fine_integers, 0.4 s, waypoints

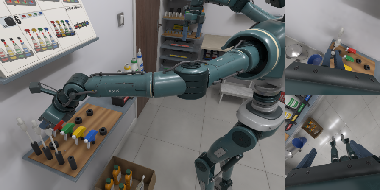R 411 69 355, 0 0 -100, 0 -100 0, 110. L 342 878 222, 49 50 -72, 71 -70 -1, 12. Base. Camera -171 878 611, 65 -51 -56, -62 -79 1
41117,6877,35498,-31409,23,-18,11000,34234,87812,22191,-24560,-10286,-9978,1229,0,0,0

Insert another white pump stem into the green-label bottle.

41105,6873,35469,-31406,23,-21,11000,34599,87277,27908,-24502,-10229,-9960,718,14,-1,-1
